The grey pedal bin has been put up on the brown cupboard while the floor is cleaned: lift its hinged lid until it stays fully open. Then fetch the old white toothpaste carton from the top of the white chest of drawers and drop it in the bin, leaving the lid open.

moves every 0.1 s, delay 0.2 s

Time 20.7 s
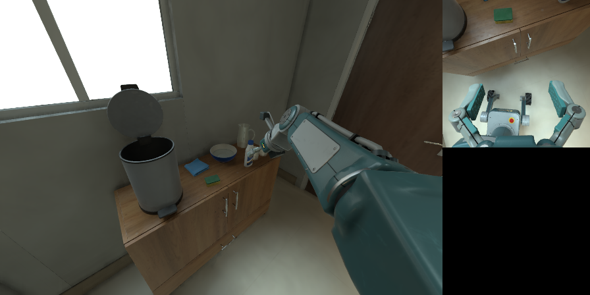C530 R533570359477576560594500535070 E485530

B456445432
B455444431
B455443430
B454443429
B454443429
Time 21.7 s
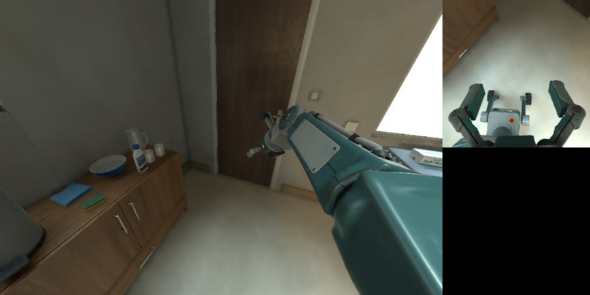C531 R533570359477576560594500535070 E485530

B459449437
B461451439
B463453441
B465455445
B467458449
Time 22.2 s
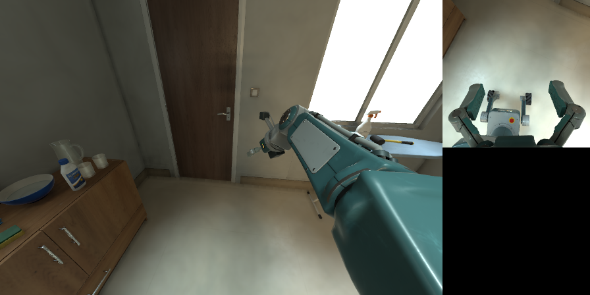C531 R533570359477576560594500535070 E485530

B470460452
B473463455
B475467460
B478471464
B481475469
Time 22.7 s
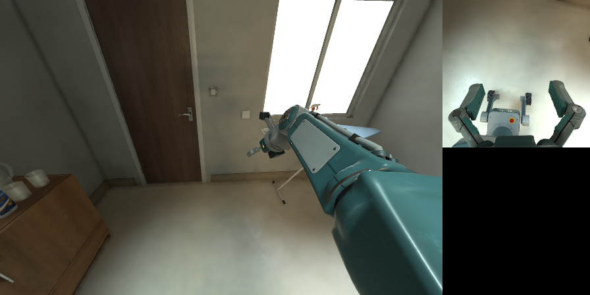C531 R532570359477576560594500535070 E485530

B484478473
B487482478
B490486483
B493490488
B496494494
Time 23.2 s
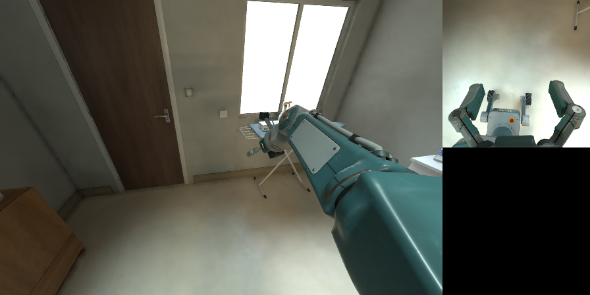C531 R532570359477576560594500535070 E485530

B499498498
B503498496
B507495492
B512491487
B516487481
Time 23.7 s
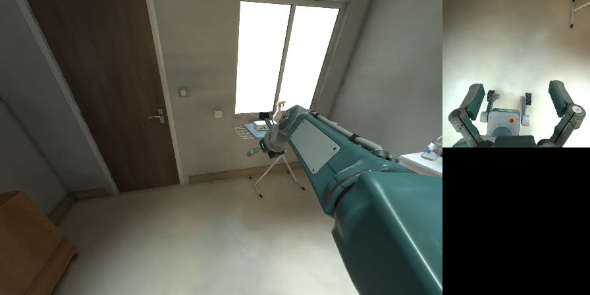C530 R533570359477576560594500535070 E485530

B520484476
B523481471
B527478467
B530476462
B533473458
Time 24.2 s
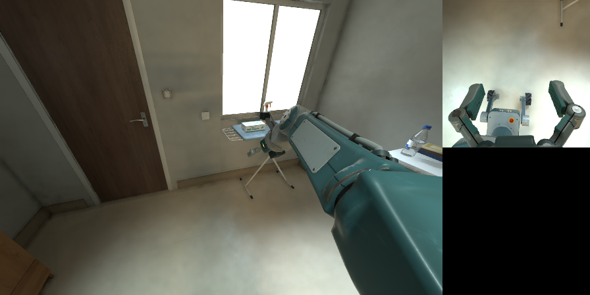C530 R533570359477576560594500535070 E485530

B537470454
B540467450
B543464446
B545462443
B547460440
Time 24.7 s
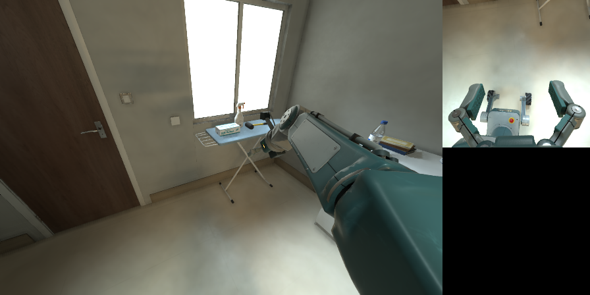C530 R533570360477576560594500535070 E485530

B548458438
B550457435
B552456433
B554454431
B555453430
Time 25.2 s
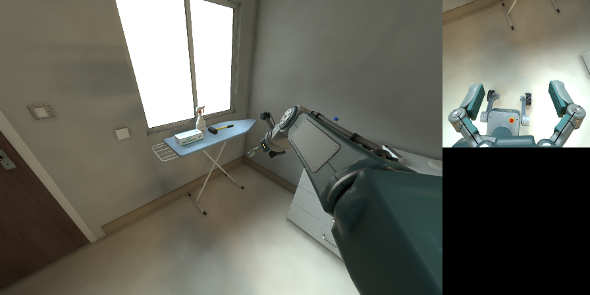C530 R533570360477576560594500535070 E485530

B555452430
B555452429
B555452428
B555452429
B555452430
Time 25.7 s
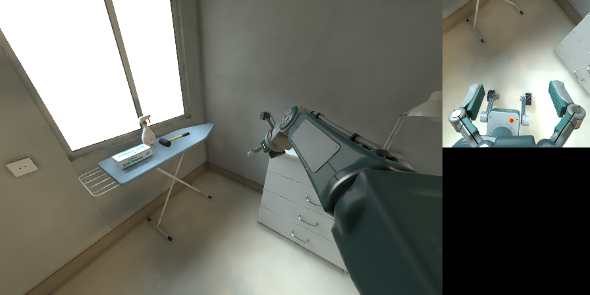C530 R533570359477576560594500535070 E485530

B554453431
B553454431
B552456433
B551457435
B548459438
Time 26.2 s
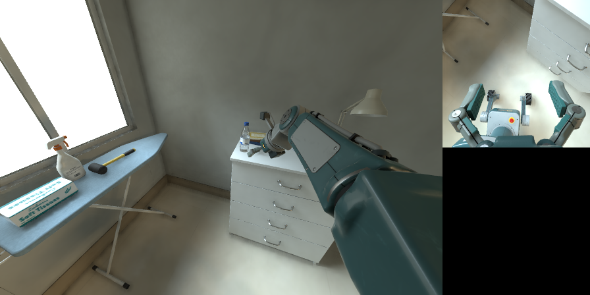C531 R533570359477576560594500535070 E485530

B546460441
B544463444
B542465447
B539468450
B536470454
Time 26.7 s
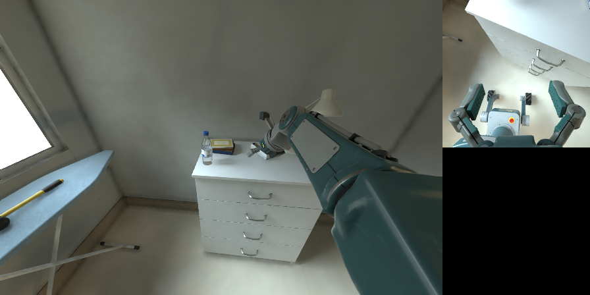C531 R533570359477576560594500535070 E485530

B533473459
B530476463
B526479467
B523482472
B519485477
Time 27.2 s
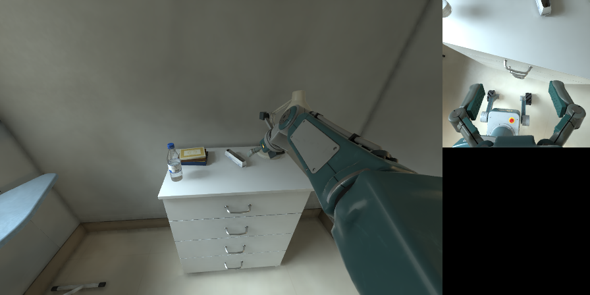C531 R533570359477576560594500535070 E485530

B515489482
B510492487
B506495491
hold
hold
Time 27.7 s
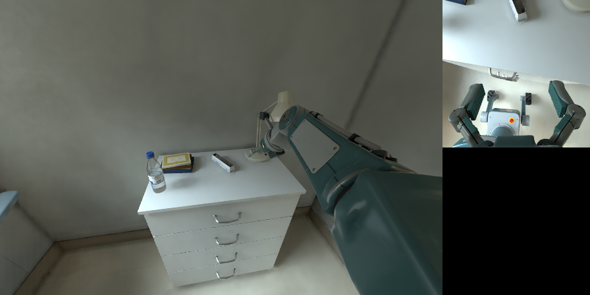C531 R533570359477576560594500535070 E485530

hold
R493506508500499500500
R486514517500497500500
R481521525501496500500
R478524530501496501500
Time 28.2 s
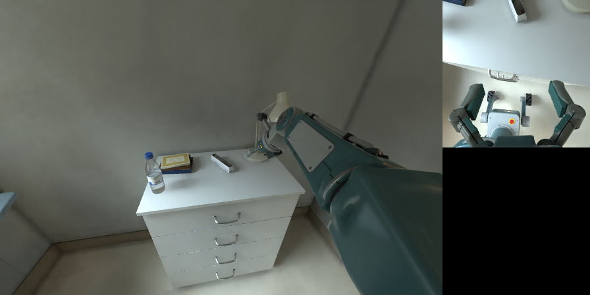C530 R530573363476577560593500537070 E485530

R476526533501496501500
R475526533502495501500
R476527533502495501500
R478526533501495500500
R480524535501495500500
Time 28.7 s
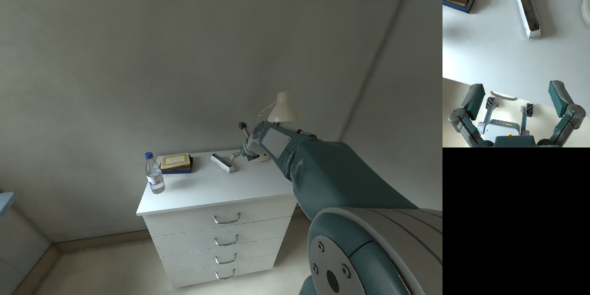C531 R516588381470575559589500545070 E485530

R482523537501495501500
R486522539500495500500
R489521540500495500500
R492520542500495500500
R495519543499494500500
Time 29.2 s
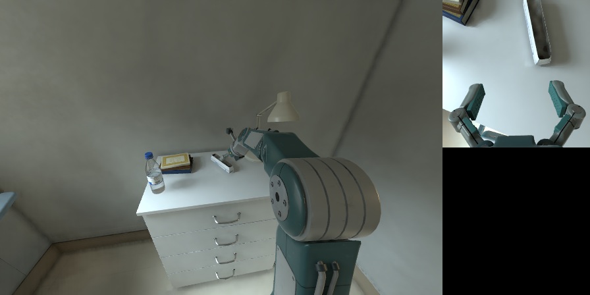C531 R507602402465576555585500553070 E485530

R496518545499494499500
R497517544500495499500
R498514537500496500500
R500510528500497500500
R501504515500498500500
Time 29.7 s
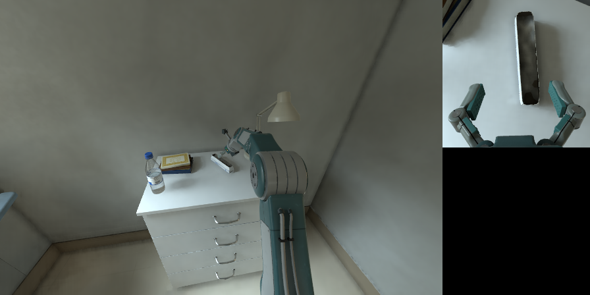C531 R504613426461578550579500562070 E485530

R501500504
hold
hold
hold
R499506501500500499500
R498514503499500499500
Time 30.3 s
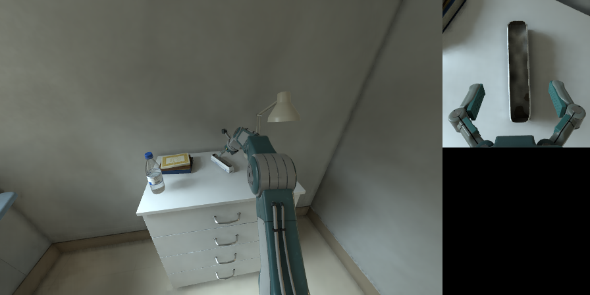C531 R504614430460578549578500563070 E485530

R497521505498500499500
R497523506498501498500
R496523506498501498500
R495520505499500499500
R495517505
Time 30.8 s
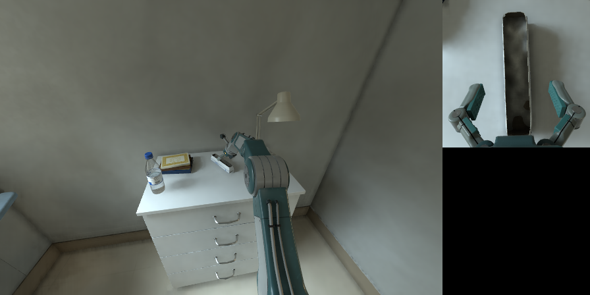C531 R503626433463580546578500562070 E485530

R495515505
R496512505
R497509503
R499503501
hold
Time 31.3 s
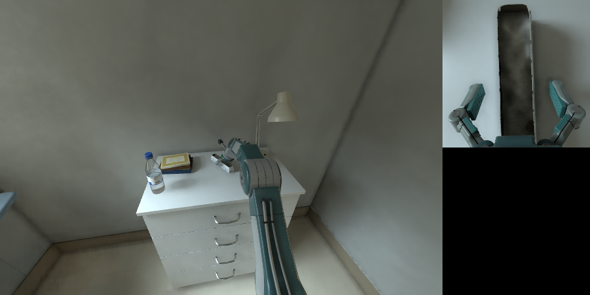C531 R500634436463581546578500563070 E485530

hold
R501498499500500500460
R501498499500500500460
R501498499500500500460
R500498499500500500460
R500499499500500500460
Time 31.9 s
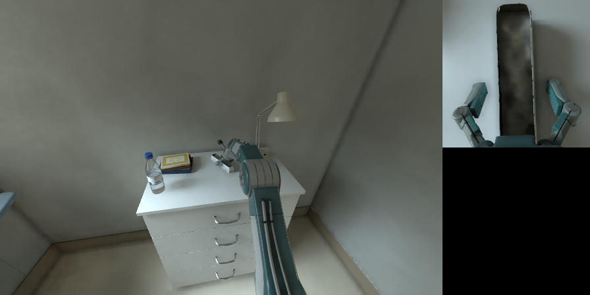C531 R500634436463581546578500563052 E485530

R500500499500500500490
R500500499500500500490
R500500499500500500490
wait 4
R500489500
R500476499
R501464498
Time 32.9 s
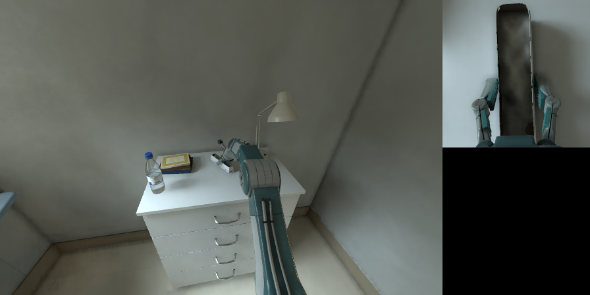C531 R500633436463581546578500563041 E485530

R501459495
R501459488500501500500
R500463480
R499469471501502501500
R499472463501502501500
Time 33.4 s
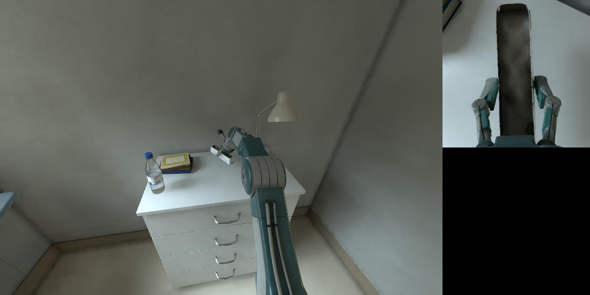C531 R500613431464581547579500562041 E485530

R500474458501502500500
R500475457500502500500
R500475457500502501500
R501474458500502501500
R502472459501502501500
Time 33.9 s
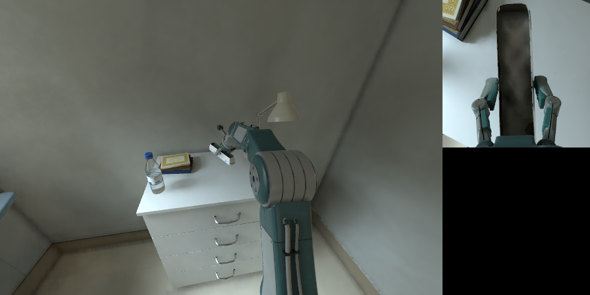C531 R499600409464579550581500558041 E485530

R504471461501502500500
R506470462
R506469462500501501500
R507468463500502501500
R508467463
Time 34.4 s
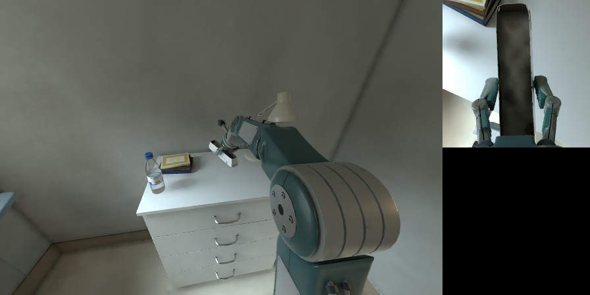C531 R501585388465578552583500556041 E485530

R508467463501501501500
R508467465501501501500
R507472470500501500500
R506479477500501500500
R503488487
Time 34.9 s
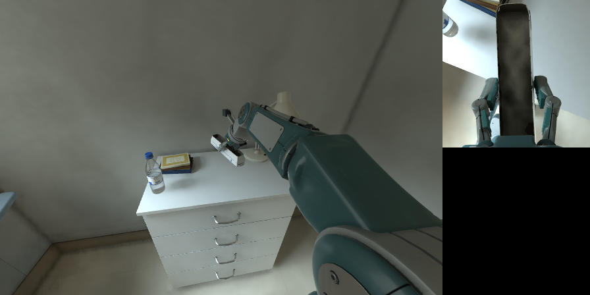C531 R505569369466577554585500553041 E485530

R502495496
hold
R501498500
hold
B498501502
B495505507
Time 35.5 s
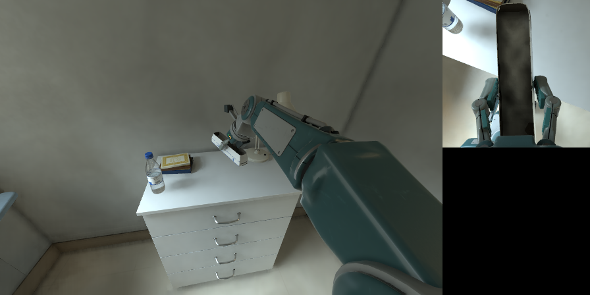C531 R505566366466577554585500553041 E485530

B490509513
B486513518
B482516524
R498498498 B478519529
B474522533
